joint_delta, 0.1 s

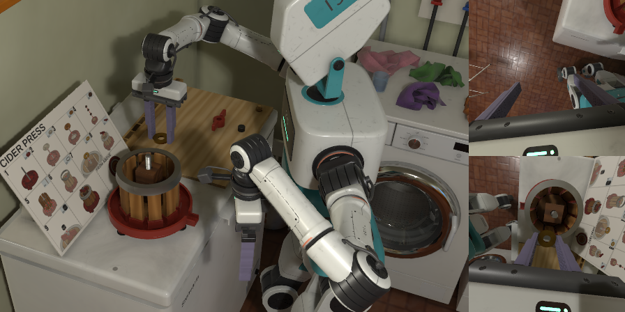R joints 108 21 -85 86 -73 103 1, 459 -73 252, -1 -1 -100, 92 -40 0, 42. L joints 153 82 -117 130 -60 111 -128, 270 340 259, 0 0 -100, 0 -100 0, 128. Torso joints 373. Base. Camera 377 1271 1243, -6 -78 -62, -100 5 5

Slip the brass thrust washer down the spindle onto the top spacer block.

R493438493421482490480490 L500501500500500500500500 B500500500
